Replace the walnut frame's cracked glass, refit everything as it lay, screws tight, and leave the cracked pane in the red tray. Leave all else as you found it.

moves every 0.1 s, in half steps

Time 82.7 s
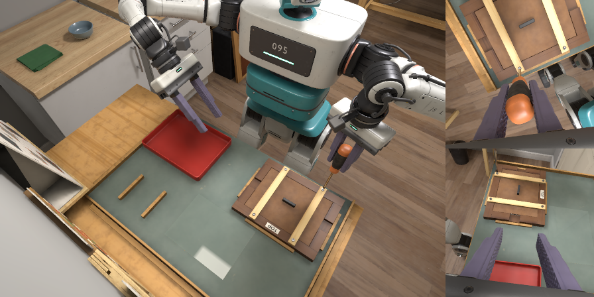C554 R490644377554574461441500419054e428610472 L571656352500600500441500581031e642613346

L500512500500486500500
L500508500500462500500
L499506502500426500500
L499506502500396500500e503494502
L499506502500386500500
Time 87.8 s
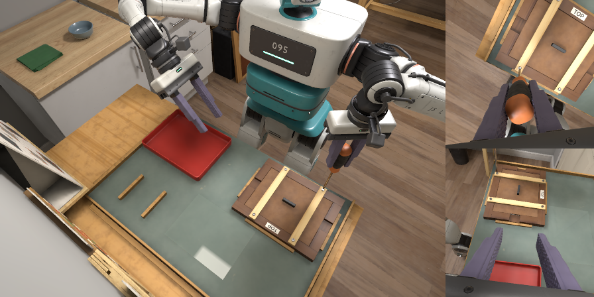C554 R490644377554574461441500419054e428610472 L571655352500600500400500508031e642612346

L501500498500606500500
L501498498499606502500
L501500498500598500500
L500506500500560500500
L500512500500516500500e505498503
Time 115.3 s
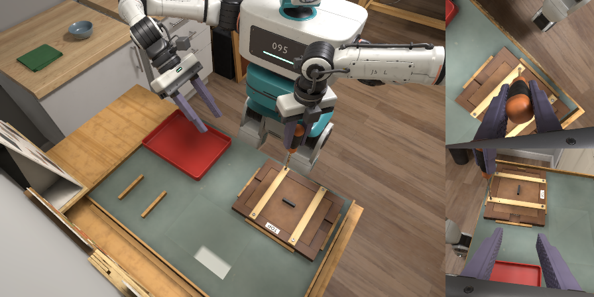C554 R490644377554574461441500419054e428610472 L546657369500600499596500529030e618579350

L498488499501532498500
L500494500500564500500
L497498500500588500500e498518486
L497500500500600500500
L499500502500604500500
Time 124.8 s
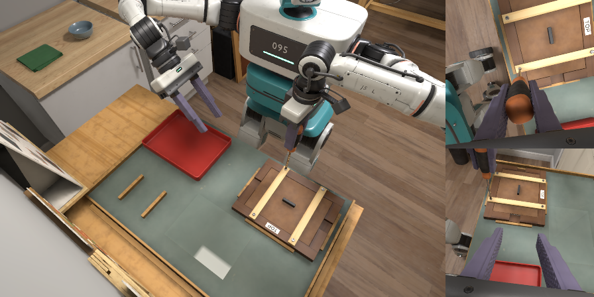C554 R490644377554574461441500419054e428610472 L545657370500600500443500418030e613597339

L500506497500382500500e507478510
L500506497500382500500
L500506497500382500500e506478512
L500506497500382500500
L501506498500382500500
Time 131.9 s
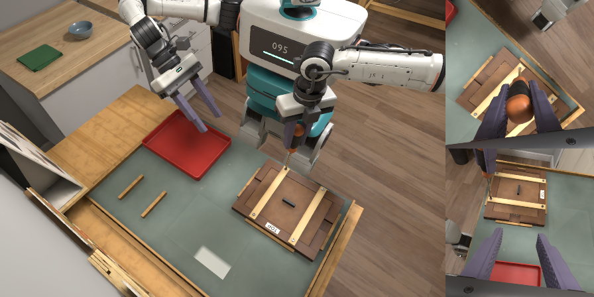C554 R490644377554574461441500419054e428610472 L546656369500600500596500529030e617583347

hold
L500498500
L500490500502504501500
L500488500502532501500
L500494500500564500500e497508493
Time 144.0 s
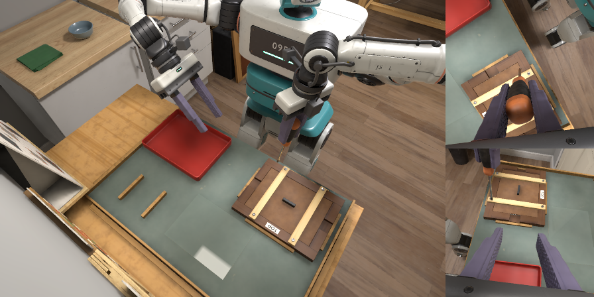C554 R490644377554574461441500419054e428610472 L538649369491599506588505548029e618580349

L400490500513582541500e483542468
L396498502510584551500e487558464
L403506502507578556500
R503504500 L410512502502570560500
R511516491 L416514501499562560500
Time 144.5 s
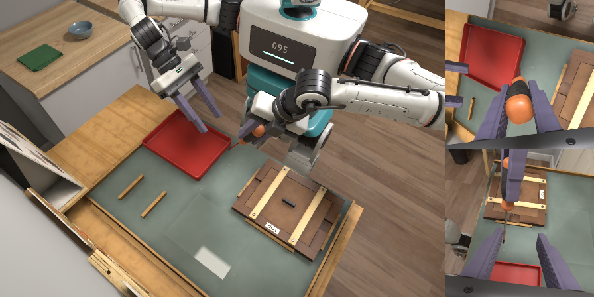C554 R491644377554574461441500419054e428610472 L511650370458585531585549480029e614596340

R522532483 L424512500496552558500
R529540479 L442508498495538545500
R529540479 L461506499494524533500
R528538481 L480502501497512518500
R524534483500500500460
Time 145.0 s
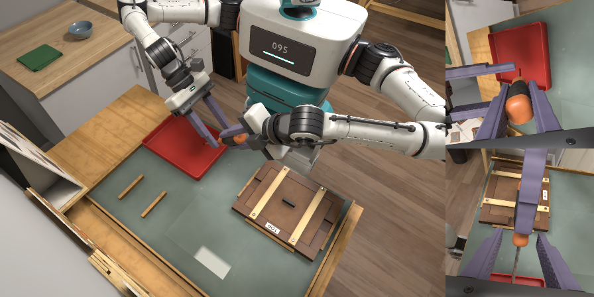C554 R498655371554575461441500419054e428612465 L500652369443571541558571459029e613610336

R514520490500500500460
R504506498500500500460
R500498500499500502460
R502498501500500500473
hold
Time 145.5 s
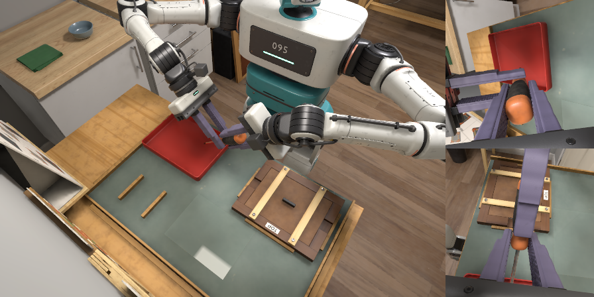C554 R499657371554575461441500419027e429613463 L500652370443571541558571459029e613610336

hold
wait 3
L500500500499500502529
hold
hold
hold
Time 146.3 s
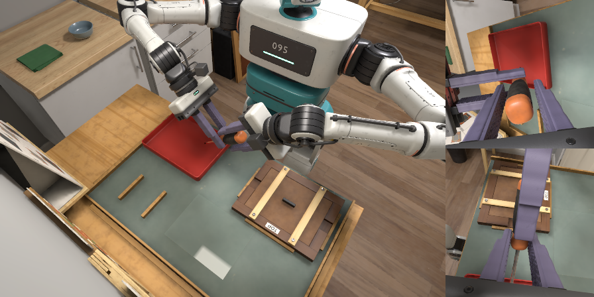C554 R500657371554575461441500419027e429613463 L500651369442571541557571459056e614610336

hold
hold
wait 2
L506492495
L519476487e518490506
L536456474e532484510
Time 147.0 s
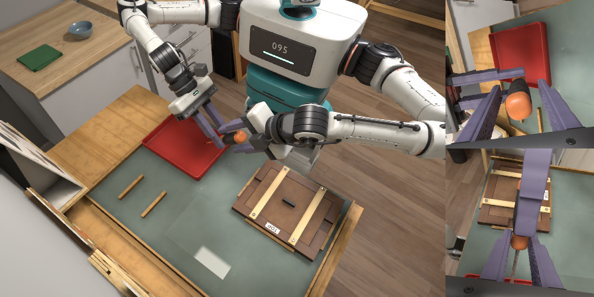C554 R499657371554575461441500419027e429613463 L502649368442570541557571459058e616609336

Re500492503 L550438464
L562442465496500495464
R500500500 L569468473492500487500
R487504505500500503500 L567508489488500479500
R464508513504500505500 L561550507481502472500
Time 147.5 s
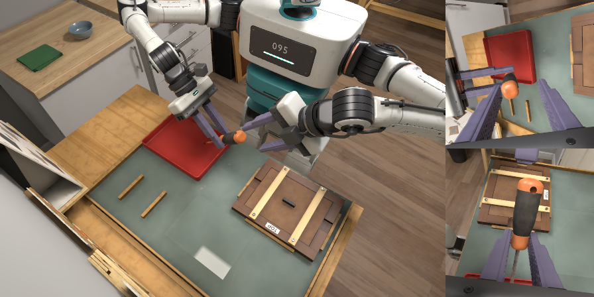C554 R498657371553575461441500419027e429612464 L519640361448577537563563455058e626606340

R437512524507500510500 L556576518475500465500
R410518534511500515500 L554582521474500464500
R391522540512500518500 L557582521475500465500e484480501
R384524545513500519500 L558580519477500467500e478480499
R382524546515500520500 L555576519477500467500e466480496
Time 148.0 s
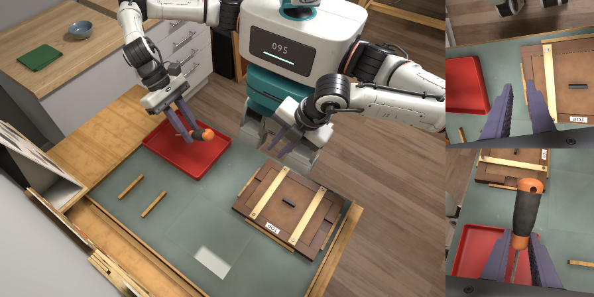C554 R473662380542585469441500419027e427613474 L534661366477596516578529444022e624602340

R382526546515500520500 L555574519477500467500
R382526546515500520500 L547562516481500472500
R380524545515502520500e500494517 L535546513486500478500
R381524543515500520500e501494513 L521528508490500486500
R381522543515500520500e501494506 L510510503
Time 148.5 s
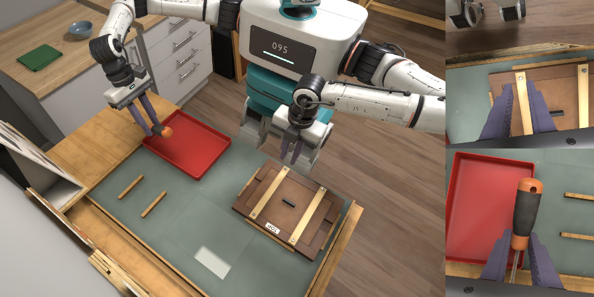C554 R440669393526595481441500419027e427612480 L546676370500600500582500442022e613599339

R382522546515500520500
R382522546515500520500 L500500500
R380524545515502520500
R383526544515502520500
R400534537512500518500
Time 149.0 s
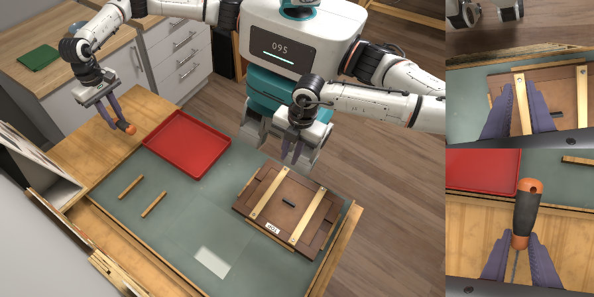C554 R408675406509599495440501420027e427613480 L546677370500600500582500442022e613599339

R424544527508498516500
R448554517506500512500
R469562510
R485560504502500504500
R494552501e499510494
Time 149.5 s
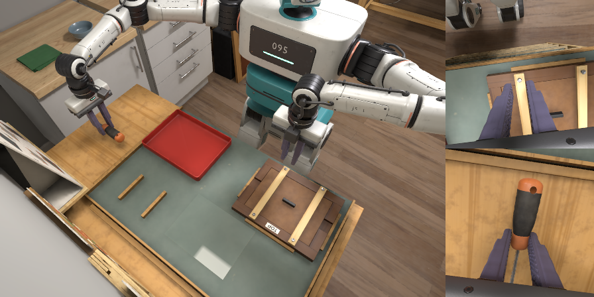C554 R394690411500600500441500420027e426618478 L546677370500600500582500442022e613599339

R500536500
R500514500
hold
hold
hold
hold
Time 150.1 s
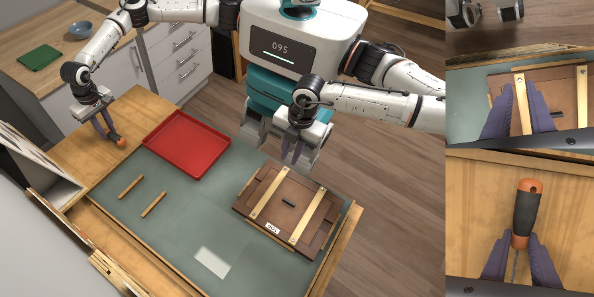C554 R394695411500600500441500419027e426619478 L546677370500600500582500442022e613599339

R501508498 L500522500
R501514498 L498546499
R500516500 L498550499
R500514500500500500527 L498540499
R500508500 L500530500
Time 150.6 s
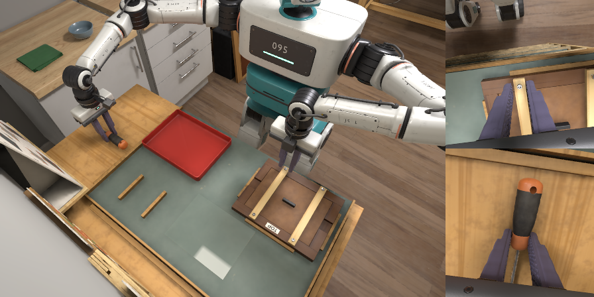C554 R394699410500600500441500419027e426620478 L546687369500600500582500442022e611603337

L500522500
hold
hold
hold
L502500501500500500485
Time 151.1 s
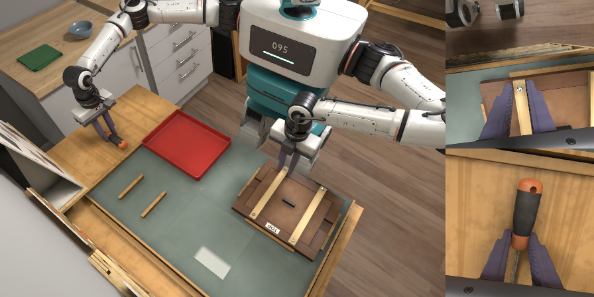C554 R394699410500600500441500419033e426620478 L546689370500600500582500442022e611605336

hold
L500500500
hold
hold
L500500500500500500497
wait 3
L500498500
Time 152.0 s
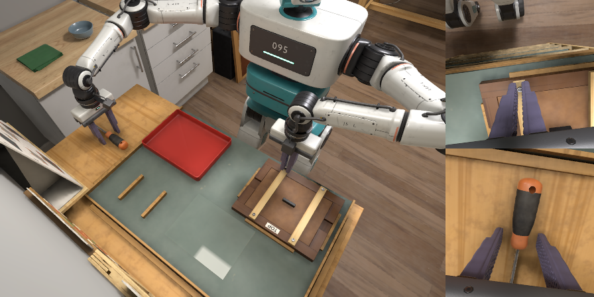C554 R394699410500600500441500419054e426620478 L546689370500600500582500442008e611605336

L500496500
L500494500
L498496499
L496498502
L495500504
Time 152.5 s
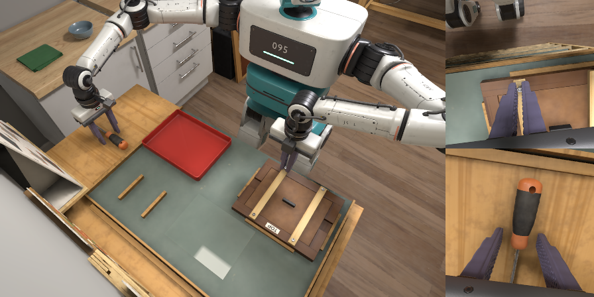C554 R394699410500600500441500419054e426620478 L545688370500600500582500442008e611604336

L495500504e492492501
L496500502
hold
hold
R500474500 L476500513
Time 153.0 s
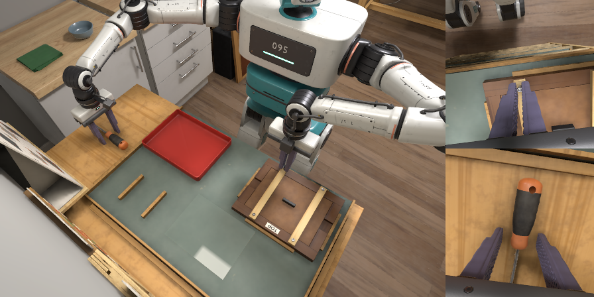C554 R394699410500600500441500419054e426620478 L545688370500600500582500442008e609603337

R502448501 L453500525
R507436500500506500500 L438500529
R518436498500512500460 L431500527
R532448496500518500460 L427500520e421494510
R543464494500526500460 L425500513e429496513
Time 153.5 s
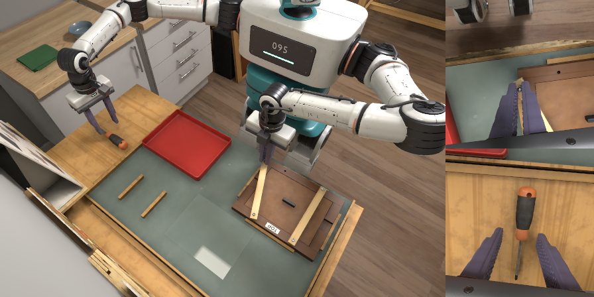C554 R399683410499600500434500425054e426615480 L528688377501600500582499442008e588602338

R549474493501530498500 L424500507e436502514
R552480493500532497500 L424500500e440506516
R555482492498532499467 L425500491e444508517
R553482494500532500500 L426500487e450510516
R553480494501532498500 L427500478e454510516
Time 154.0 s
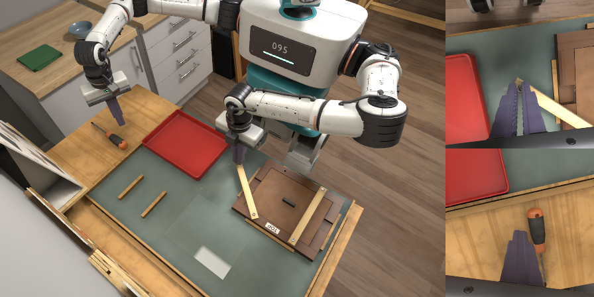C554 R413677408499600499415499448000e427612482 L507688376501600500582499442008e571603342

R555482492501532498500 L429500472
R555482492501532498500 L432500464
R553482494500532500500 L436500459
R549484493498530499500 L440502453
R543486494500526497500e503484495 L445500449
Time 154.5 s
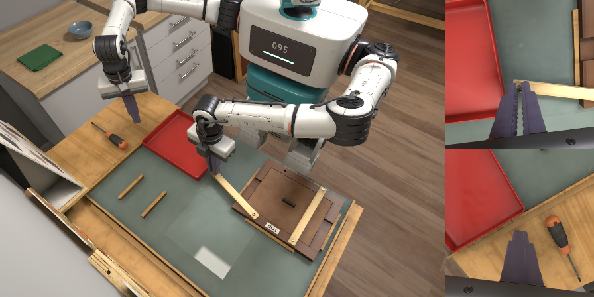C554 R428672406499600500403499476000e427609482 L488688366501600501582500442008e559608347

R524490497501516498500 L453500449
R508496499 L464500455
L478506472
L491510489499500502514
L498508499
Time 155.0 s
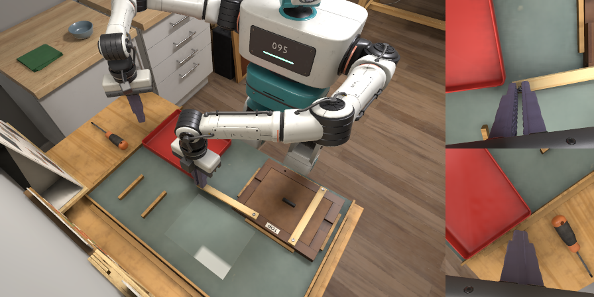C554 R431671406500600500401500483000e427607481 L480689357500600501581500442008e554612350

L500504500
hold
hold
hold
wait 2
L500496500e500488503
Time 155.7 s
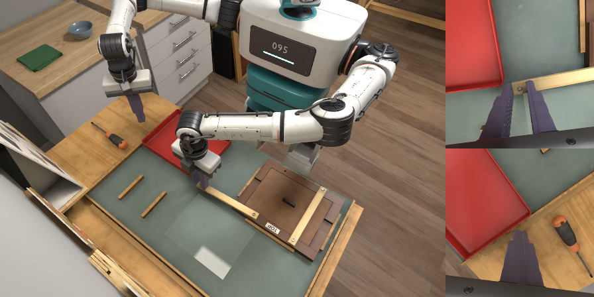C554 R431671406500600500402500483000e428607481 L480690357500600500582500442022e554613350

L500474500
L507450500
L536446498
R500500500 L570458495
L595474494
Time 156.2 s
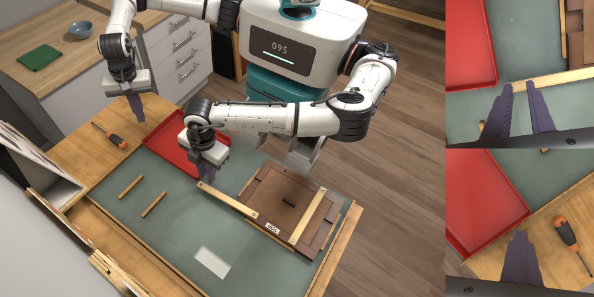C554 R431671406500600500402500483000e427608481 L485680356500600500581500442022e562605346

L609490494e601478459
L615498493e606482465
L616498492e608488472
L618498493
L617498495
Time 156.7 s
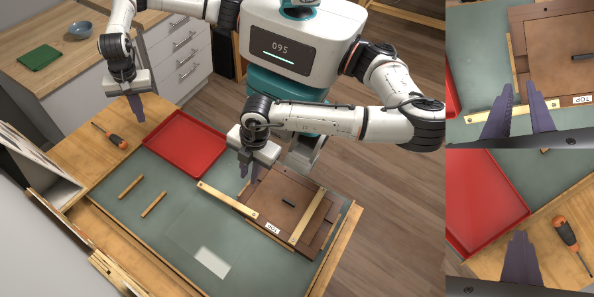C554 R431671406500600500402500483000e427608481 L519677354499600500581501442022e592601337

L617500495
L616498492
L618498493
L618498493e619518526
L615500493e619522536
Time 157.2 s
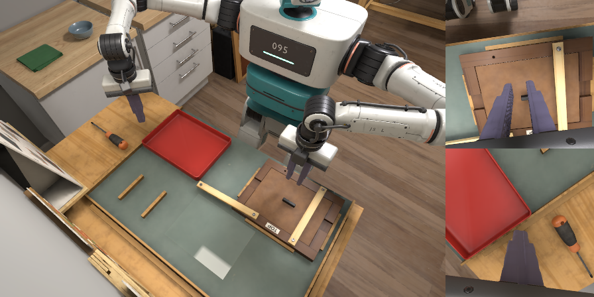C554 R431671406500600500402500483000e427608481 L551677353499600500582501442022e625605340

L607498495
L587498495
L562500495
L532500496
hold
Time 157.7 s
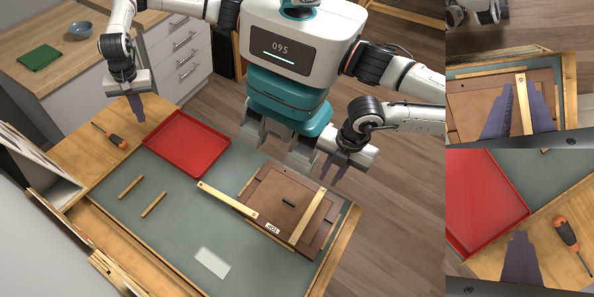C554 R431671406500600500402500483000e427608481 L571676352499600500582501442022e646613349

hold
hold
L500526500
L500548497
L500548497
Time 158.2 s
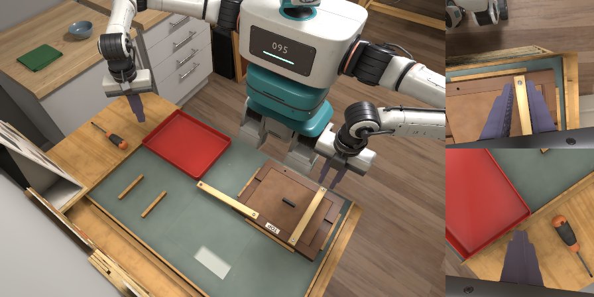C554 R431671406500600500402500483000e427608481 L571682352500600501582500442022e646614348

L498538499
L498530499
L500522500
L500512500
hold
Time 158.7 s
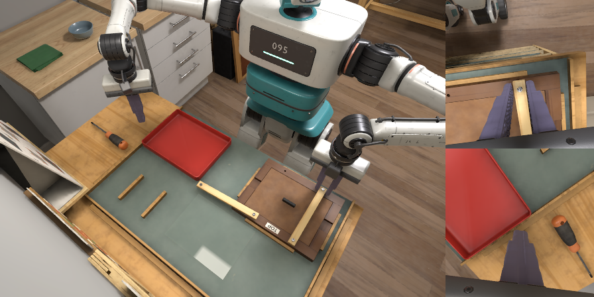C554 R431671406500600500402500483000e428608481 L571689351500600500582500442022e646616348

hold
L500500500500500500485
hold
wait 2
L500500500500500500497
hold
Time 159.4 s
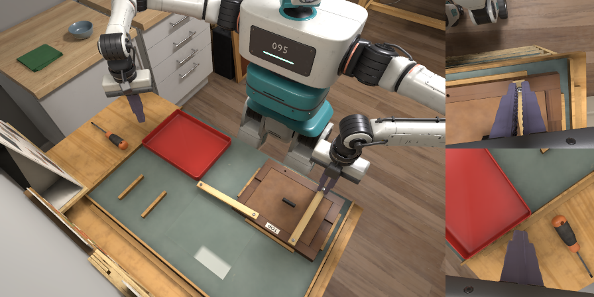C554 R431671406500600500402500483000e428608481 L571689351500600500582500442007e646616348

hold
L500498500
L500496500
L500496500
L500496500
L501496498
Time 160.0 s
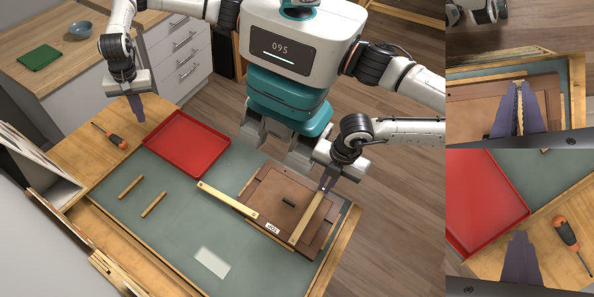C554 R431671406500600500402500483000e427608481 L571688351500600500582500442007e646616348

L505498496
L506500495
L505502496
L502500497
L501500498
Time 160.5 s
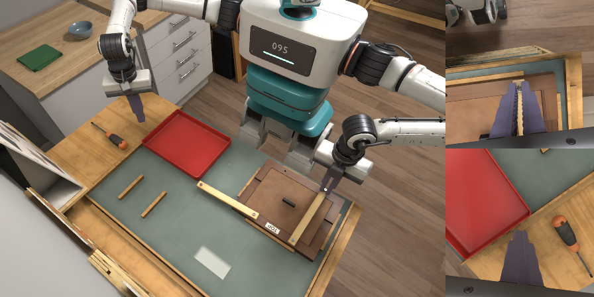C554 R431671406500600500402500483000e427608481 L572688350500600500582500442007e647617349

L500500500
hold
L502500497
L519500484
L536500467
L546500452
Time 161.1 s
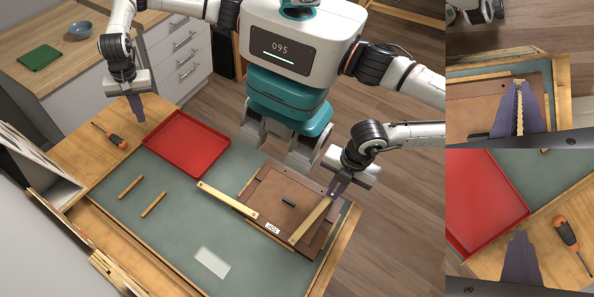C554 R431671406500600500402500483000e427608481 L577688345500600500582500442007e651619352

L548500443
L542500437
L537500433
L530500430
L523500426
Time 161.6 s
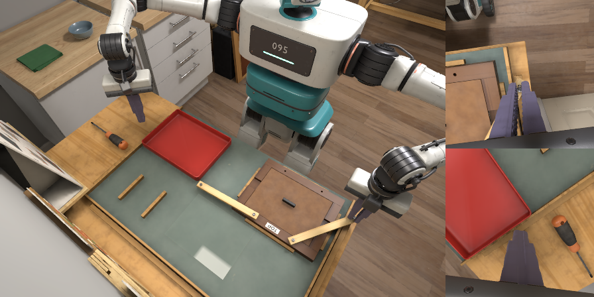C554 R431671406500600500402500483000e427608481 L588688327500600501582501442007e657622357

L516500426
L510500424
L503500424e473480479
L494500425
L487498425
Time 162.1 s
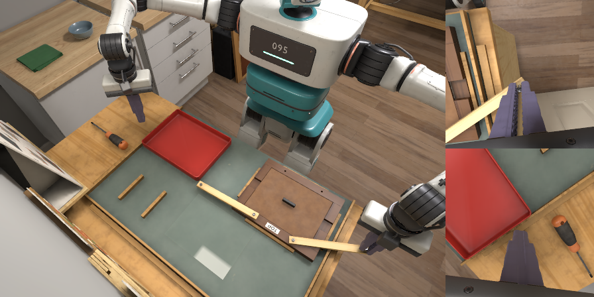C554 R431671406500600500402500483000e427608481 L589688306500600501582501442007e650618351

L483500427
L475500428497500500500
R504500498 L470500432
R521502488498494499500 L467500440
R541504477498488499500 L469502451
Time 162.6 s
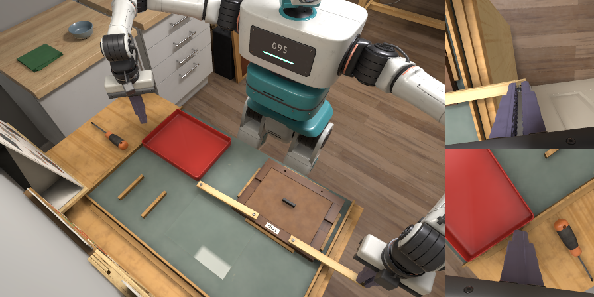C554 R434671404500600499402500480000e428608480 L581688288500600501581500442007e635615342

R553506474500486500500 L481506472
R558506470498486499500 L494512488498500499515
R561504470498486499500
R561504470500486497500
R558506470500486497500
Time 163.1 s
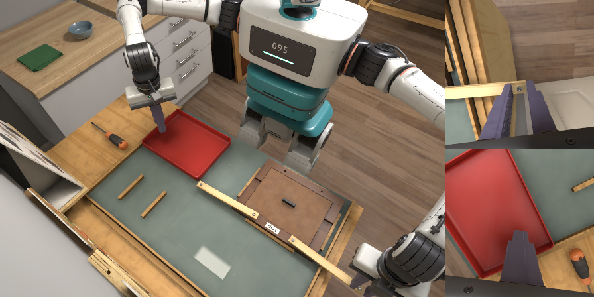C554 R450672396502600499406501467000e429607470 L580690285501600500581500442022e630615340

R558506470498486499500e510492458 L500496500
R559506468498486499500e512490459 L499478502
R559506468497486498500 L499458504499504502478e503482502
R558506470497486498500 L495450521500524503500e515478510
R560504471498484499500 L491454540503546502500
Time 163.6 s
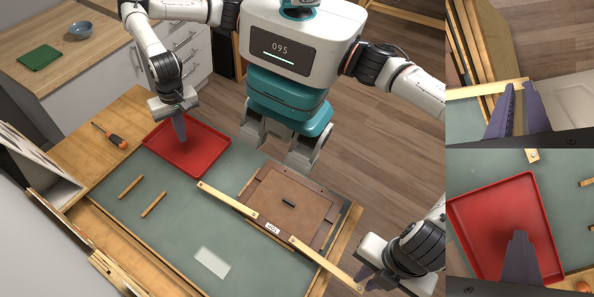C554 R467674387503600498411501454000e432605458 L579681288499600500573501432006e632612341

R561504470498484499500 L485474556502564504500
R559506468498486499500 L483492566502576504500
R558506470498486499500 L483500572502580504500
R559504468497486498500 L482502571501580506500
R559506468497486498500 L482502571501580506500e525506513
